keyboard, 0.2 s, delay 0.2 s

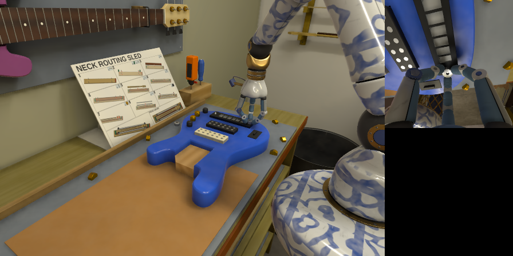R 216 379 823, 1 100 -1, 96 0 28, 17, tips 0 -18 145, 12 7 145, -16 6 146. Base. Camera 459, 1 45 89, 100 -3 0

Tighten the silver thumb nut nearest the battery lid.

> d1 e24 x15
